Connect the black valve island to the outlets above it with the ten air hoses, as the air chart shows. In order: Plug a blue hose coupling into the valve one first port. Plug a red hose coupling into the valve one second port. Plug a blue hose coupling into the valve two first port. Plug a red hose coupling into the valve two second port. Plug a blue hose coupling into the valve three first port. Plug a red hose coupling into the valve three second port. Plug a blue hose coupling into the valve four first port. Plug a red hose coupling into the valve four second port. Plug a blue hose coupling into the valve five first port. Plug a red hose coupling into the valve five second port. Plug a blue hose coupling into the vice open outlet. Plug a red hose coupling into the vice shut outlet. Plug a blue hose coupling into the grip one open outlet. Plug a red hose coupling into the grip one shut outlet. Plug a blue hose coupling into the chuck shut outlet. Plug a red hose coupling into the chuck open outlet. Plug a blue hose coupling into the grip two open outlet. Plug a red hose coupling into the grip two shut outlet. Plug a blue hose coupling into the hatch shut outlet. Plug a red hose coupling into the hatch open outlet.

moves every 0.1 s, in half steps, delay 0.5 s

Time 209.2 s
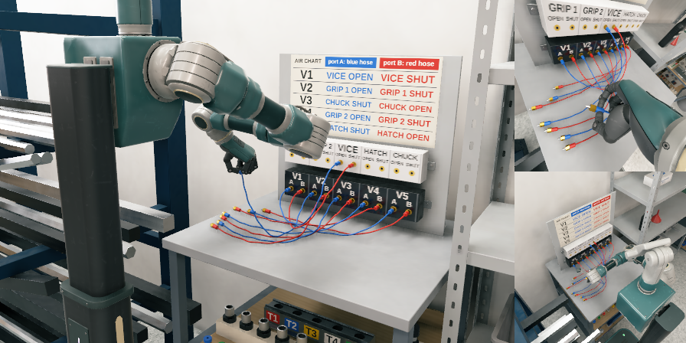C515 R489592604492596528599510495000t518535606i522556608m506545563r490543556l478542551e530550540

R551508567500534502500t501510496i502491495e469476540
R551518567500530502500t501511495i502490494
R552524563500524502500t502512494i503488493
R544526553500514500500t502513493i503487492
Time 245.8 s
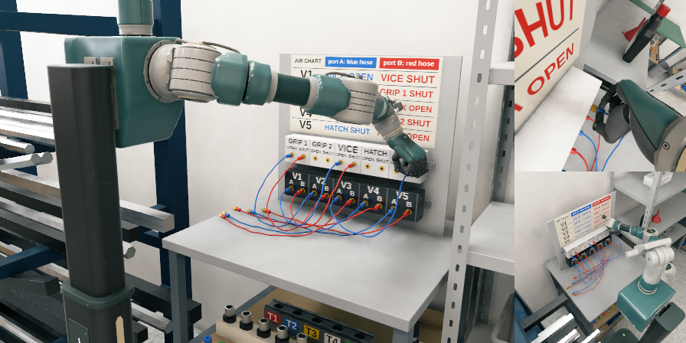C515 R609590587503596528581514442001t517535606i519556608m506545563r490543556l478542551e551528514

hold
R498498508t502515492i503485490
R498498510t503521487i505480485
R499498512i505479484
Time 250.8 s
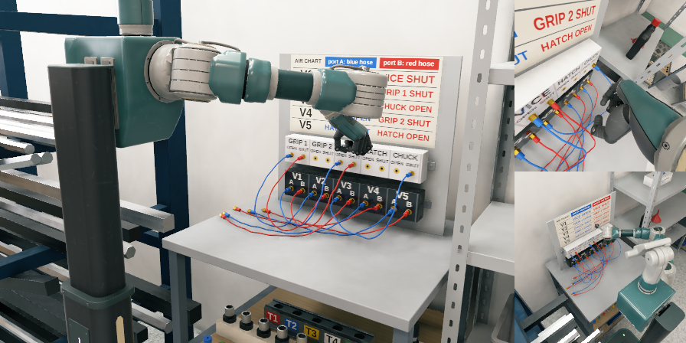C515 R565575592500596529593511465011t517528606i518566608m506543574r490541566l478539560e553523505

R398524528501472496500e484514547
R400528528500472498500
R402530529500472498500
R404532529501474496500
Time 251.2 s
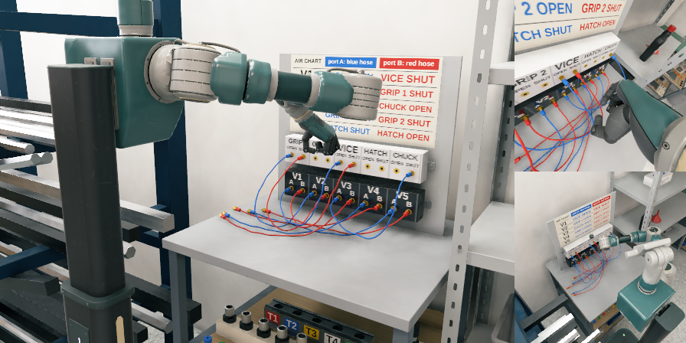C515 R543577598496595530598509485011t517528606i518566608m506543574r490541566l478539560e552526511

R406538530501474496500e470522554
R409542533503474497500
R411548533503474497500
R413556532500476498500e459532547
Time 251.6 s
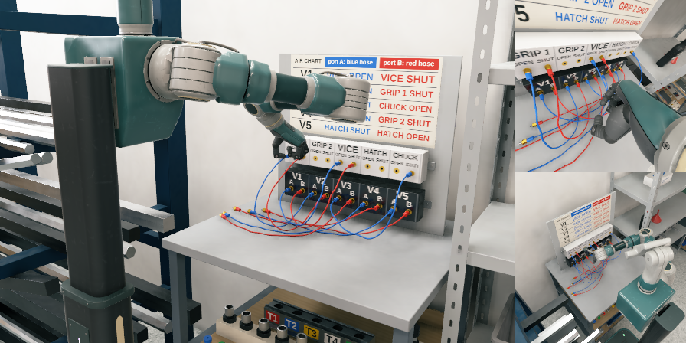C515 R521582604493595529600506506011t517528606i518566608m506543574r490541566l478539560e548529522

R420560531500478498500e456532544
R428566533503480497500e455536538
R436574531503482497500e452540533
R447580530500488498500e451540529
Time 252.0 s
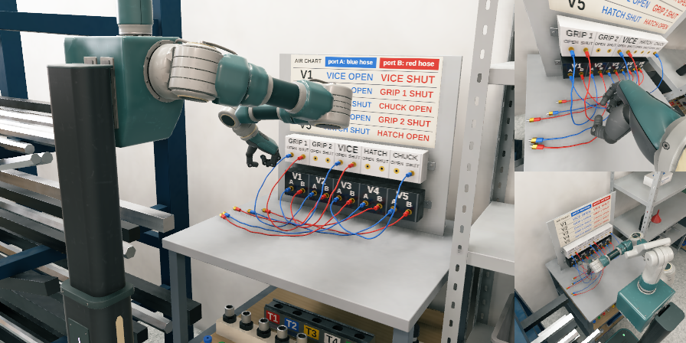C515 R501590611490595528597503526011t517528606i518566608m506543574r490541566l478539560e541535534

R463574526500494500500e455538522
R477562519e466534512
R487536509e480520505
R496512501
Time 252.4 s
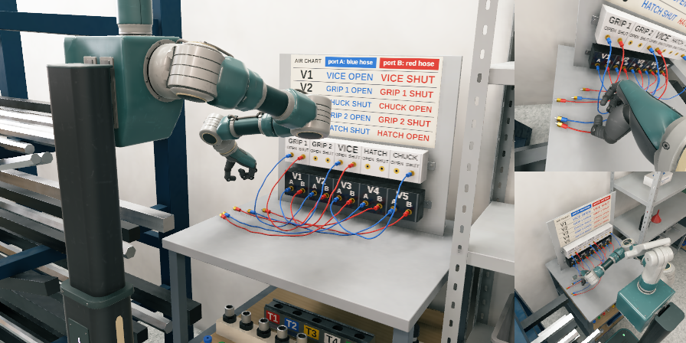C515 R484604618487596527591501542011t517528606i518566608m506543574r490541566l478539560e531542545

hold
hold
hold
hold
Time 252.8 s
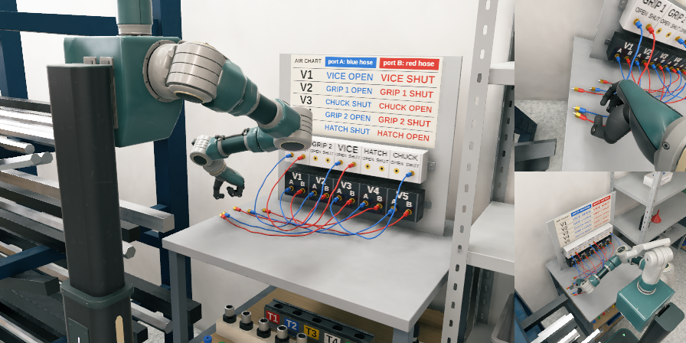C515 R476620624486596526588500547011t517528606i518566608m506543574r490541566l478539560e521551550

hold
hold
R500500500
hold
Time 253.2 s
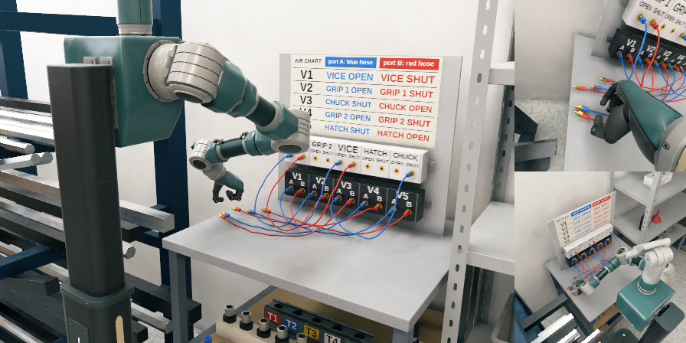C515 R475621625486596526588500547011t517528606i518566608m506543574r490541566l478539560e521551550

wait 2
R490518506500502500500
R483538510
R481546512500504498500
R482544512e466522512
R487538509e473516510
R490530506e480512505
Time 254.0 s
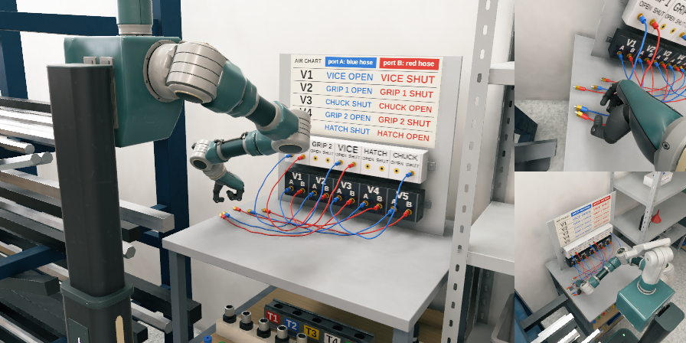C515 R476621625486596526588500547011t517528606i518566608m506543574r490541566l478539560e521551549

R493524502
R496518501
R489512495500492500500
R480508489500484500500
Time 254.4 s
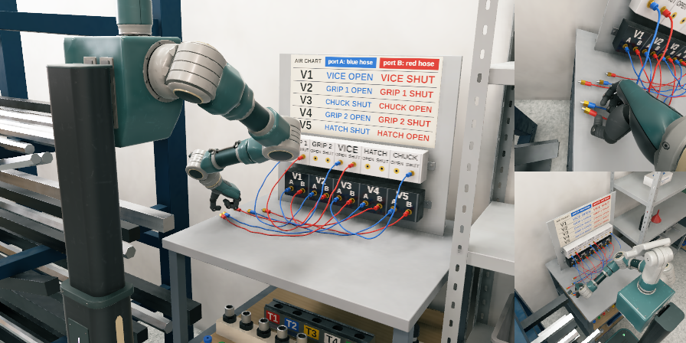C515 R473631627487596526590500545011t517528606i518566608m506544574r490541566l478539560e514557551

R477506486500480500500i499501501
R481502487500482500500
R488504491500488500500
R497508497
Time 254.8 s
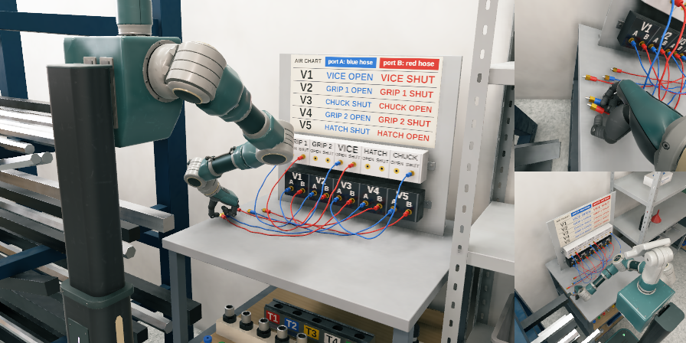C515 R472636628487596526590500544011t517528606i518565607m506543574r490541566l478539560e511559552

R500508500
R501506502
hold
R500504500t500500501
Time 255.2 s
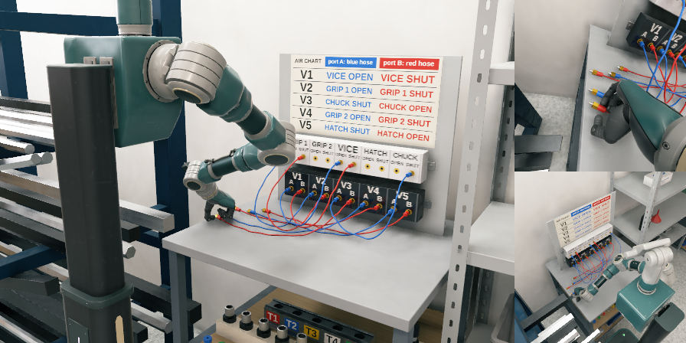C515 R467637626484596525583500555011t517528606i517565608m506544574r490541566l478539560e512559551

hold
hold
R506504501t500505501i501495501
R512504503i501495500
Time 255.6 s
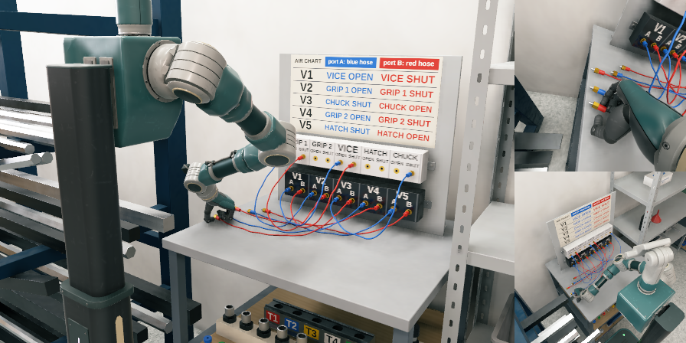C515 R467639626483596524582499557011t517528606i517565608m506544574r490541566l478539560e512560550

Ri501495500
Ri500495500
Ri500495500
Ri500498500
Rt500502498i501497498m500500499r500500499l501500499
Rt500506496i501494496m500500497r500500497l501500497
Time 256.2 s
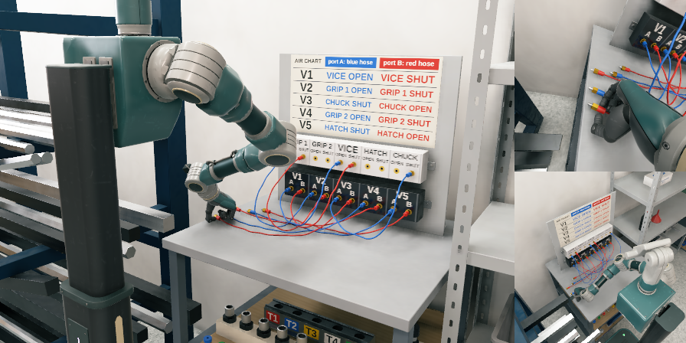C515 R468638626483596524582500557006t518532606i518561608m506544574r490541566l478539560e513559550

Rt501509495i502491495
Rm500500497r500500497l501500497
Rt501509497i502490496m500500497r500500497l501501497
Rm500500497
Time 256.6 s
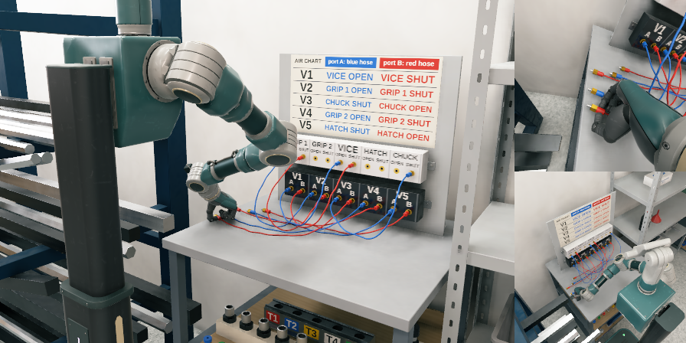C515 R469638627483596524582500557002t518533606i518557608m506544574r490541566l478539560e513559550

Rt500509496m500500497r500500497l500500498
Rm500500497l500500498
Rm500500497r500501497l500500498
R499500498t501511495i500489494m500500497l500501498
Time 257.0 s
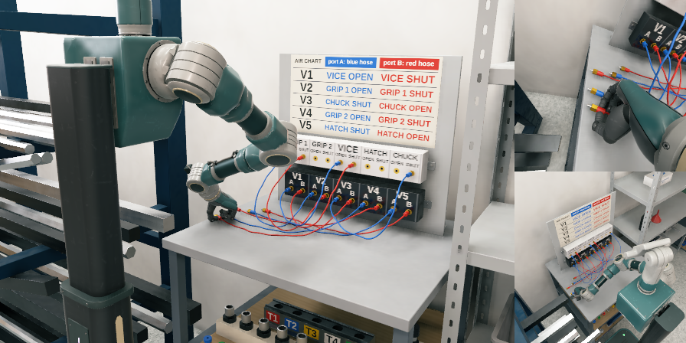C515 R469639626484596524582499557000t518535605i520556607m507544571r490540563l479539557e513559550

R503488497t501512494i500488493r500501498e507488504
R507472496t502514493i501487492m500501498l500501499e518480503
R512450495500504500500t502510496i500490495r499501498l500501499e527474499
R517432492500508502500t502506498i500494498m500501498e532468498
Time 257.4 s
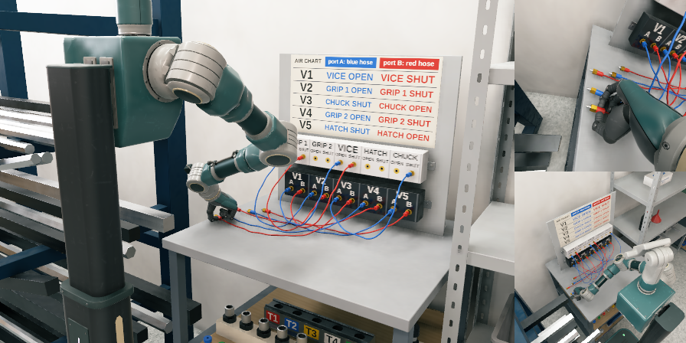C515 R469639626484596524582499557000t518535605i521556607m507544567r490540560l479539554e513559550

R527418490500514502500t501507497i501493497m500501499r500501499l500501499e536462495
R540410488498520501500t501509495i500492495l500501500e541458492
R551410484497524503500t501510494i501490494r500501500e543458486
R559414480497526503500t502512494i502489494e544460480
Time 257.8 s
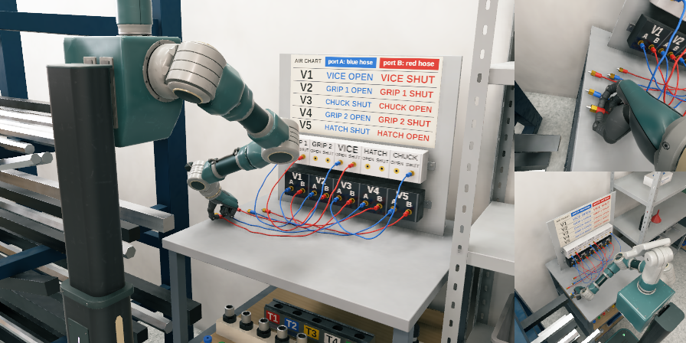C515 R470636626484596524582499557000t518535606i520556607m507544564r490541557l479540552e515557550

R566422476497528503500t502513493i503488493e544464474
R571430473497530503500t502514493i503487492e543466468
R578438470497530503500e542468463
R583444467498530501500e542472457
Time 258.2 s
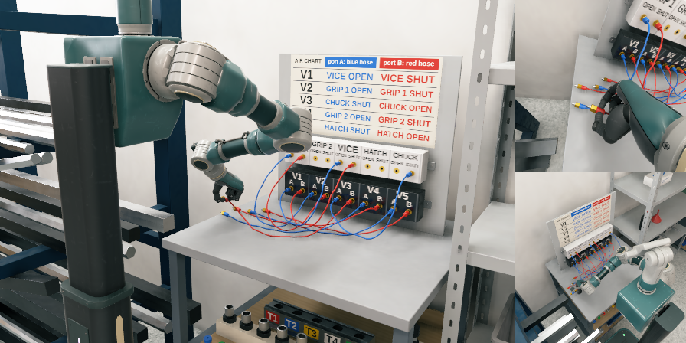C515 R477619624485595526587501549001t518534606i519556608m507545562r490542556l478542550e523549549

R586450464498530501500e541472453
R586456464497530503500e537474452
R588464463497532503500t501512494i502489494e533478451
R590468461497532503500t501511494i502490494e532478446
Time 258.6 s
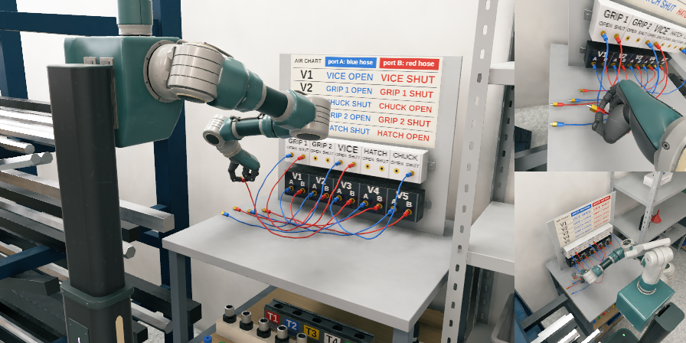C515 R491602619487595527595504530001t518535606i519555608m507545562r490543556l478542551e533541543

R591472459499532504500t501506497i500494497e528480445
R593478458499532504500e525486444
R593484458498530501500e522484448
R593486460498530501500
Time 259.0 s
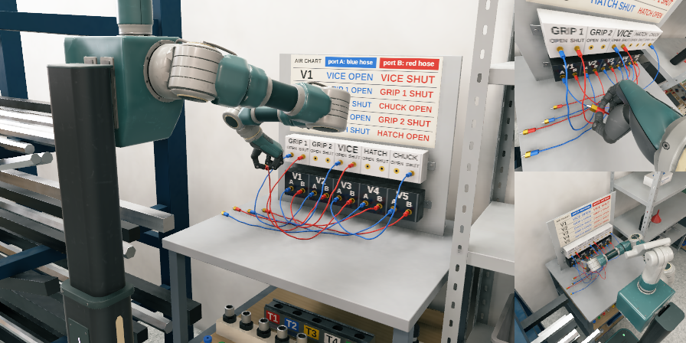C515 R510591611491596528599507508001t518535606i519555608m507545562r490543556l478542551e542535533

R593490460497530503500
R595494460497528503500
R597500461498528501500e510488459
R597504461498526501500e508486467
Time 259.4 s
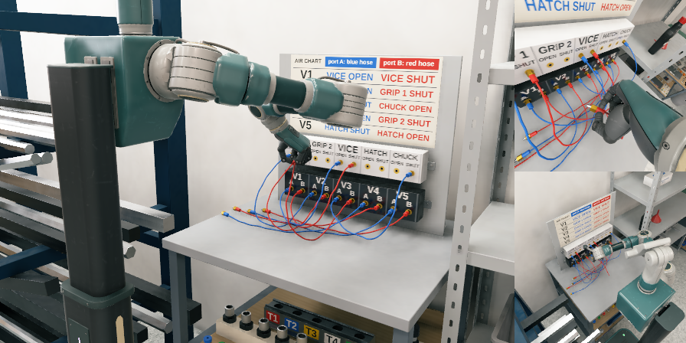C515 R531585602495596529598510483001t519534606i519556608m507545562r490543556l478542551e548531520

R596506463498526501500
R595510467500524502500
R593518474500518500500
R587522481500510500500t501508496i502492495
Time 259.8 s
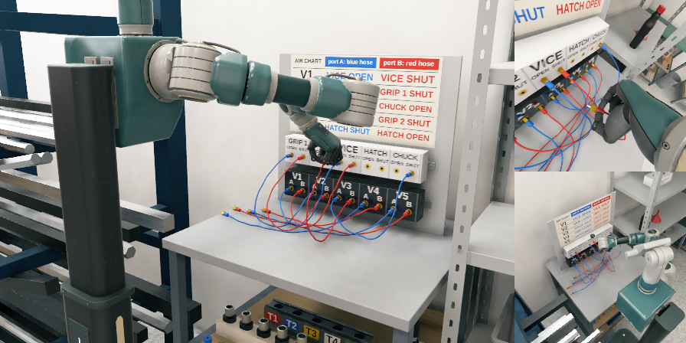C515 R552583593498596528592513462001t519534606i519556608m507545562r490543556l478542551e551529510

R572520494t501509496i502491495
R552518505t501511495i502490494
R525510506t501512494i502489493
Rt501514493i502488492
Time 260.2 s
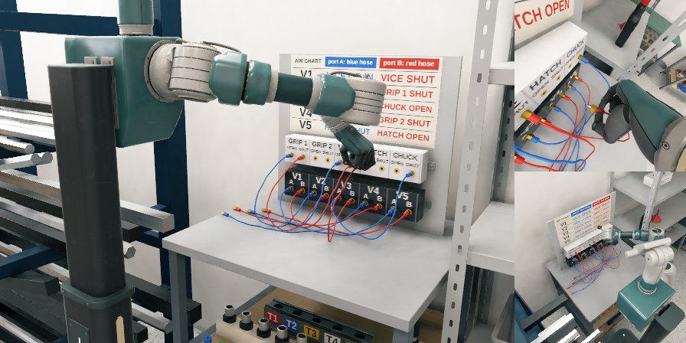C515 R574585585501596526582514445001t519534606i519556608m507545562r490543556l478542551e553527504

Rt501512494i502489493
Rt501508497i502492496
Rt501506497i500494496
Ri497493496
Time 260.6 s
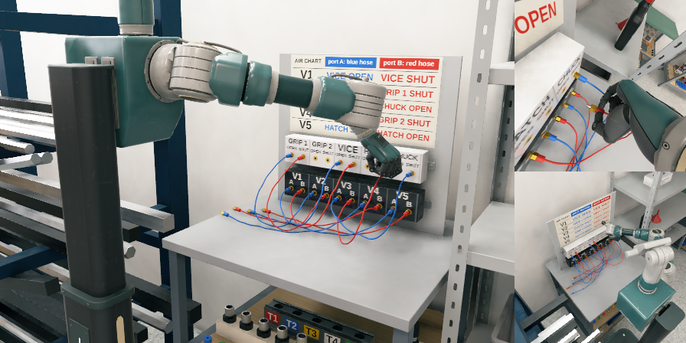C515 R591590583502596526580515441001t519534606i519555608m507545562r490543556l478542551e552529505

Ri499494496
hold
hold
hold
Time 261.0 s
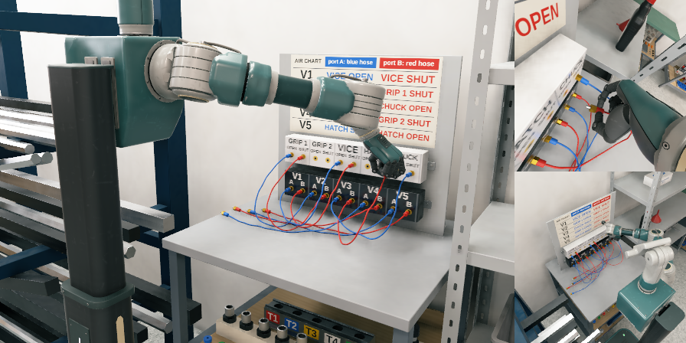C515 R592590584502596526580514441001t518535607i523555608m507545562r490543556l478542551e552529505

R496498501
hold
hold
hold
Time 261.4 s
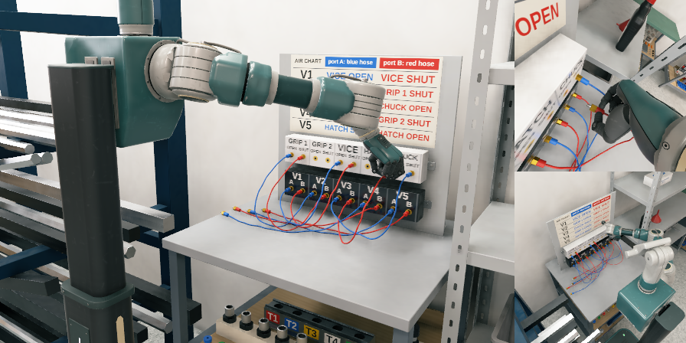C515 R592590584502596526580514441001t519534606i519556608m507545562r490543556l478542551e552529505

hold
hold
hold
R509496513
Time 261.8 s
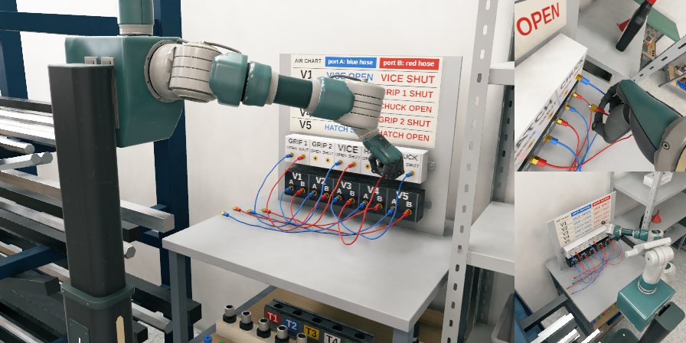C515 R592590584502596526580514442001t519534606i519556608m507545562r490543556l478542551e552529505

R522496528498500500500e494492540
R528496536e491494551
R527496534t500507497
R515496520t501509496i502492496
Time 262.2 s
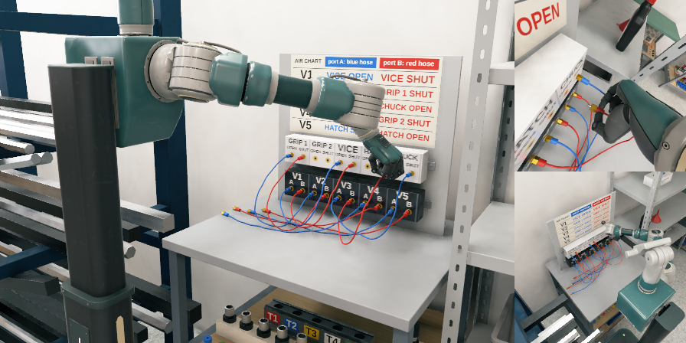C515 R592590584502596526580514441001t519534606i519556608m507545562r490543556l478542551e552529505

R506496510500500500500t500508496i501493496
R502496507t500507497i501494497
R502498507
R502498507
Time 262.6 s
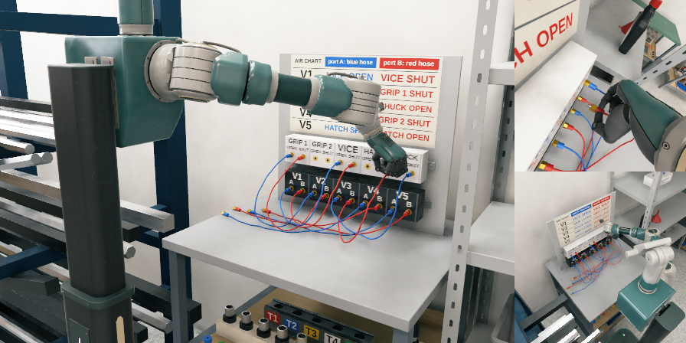C515 R596590589502597525580514441001t519534606i519556608m507545562r490543556l478542551e551528512

R500498506
R500498508
R500498508t502508496i502492495
Rt502509495i502491494
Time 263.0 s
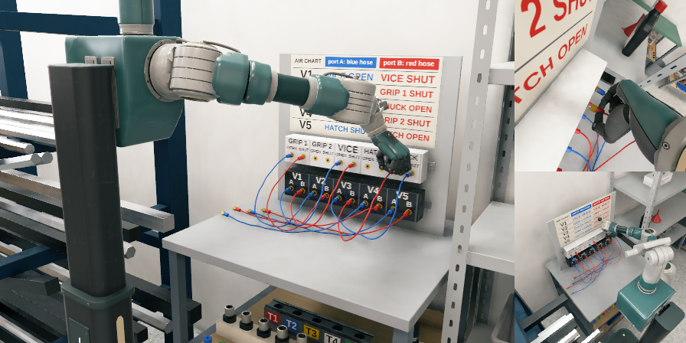C515 R599590592501597525580514441001t518534606i519556608m507545562r490543556l478542551e550528517

Rt503511495i502489494
Rt503512494i502488493
Rt503513493i501486491
Rt503514492i501486490
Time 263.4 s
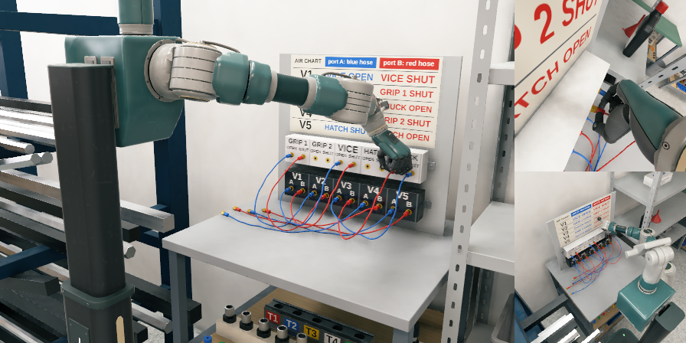C515 R600590594501597525580514441001t517535606i519556608m507545562r490543556l478542551e549528519

hold
hold
hold
hold
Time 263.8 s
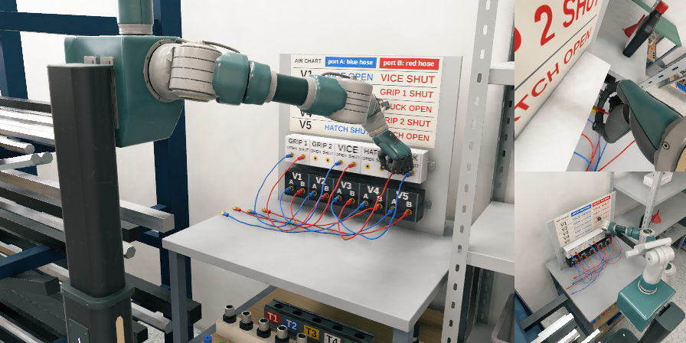C515 R600590594501597525580514441001t518535606i520556609m507545562r490543556l478542551e549528519

hold
hold
R499496506
R498496508t504520488i504481485m500500501
